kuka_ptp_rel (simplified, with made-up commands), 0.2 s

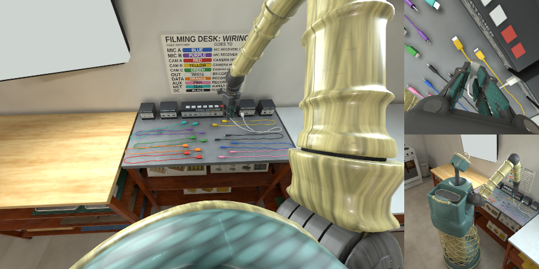R joints 138 22 -9 107 -19 -28 -17, 684 -444 100, 1 1 -100, 23 -97 0, 17. Torso joints 656. Base. Head -24 49. Camera 122 -32 702, 60 -27 -75, -40 -91 0

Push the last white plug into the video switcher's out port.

PTP_REL {A1 -0.90, A2 -1.64, A3 -3.03, A4 -1.71, A5 7.15, A6 0.19, A7 10.30}
GRIP(0.0)
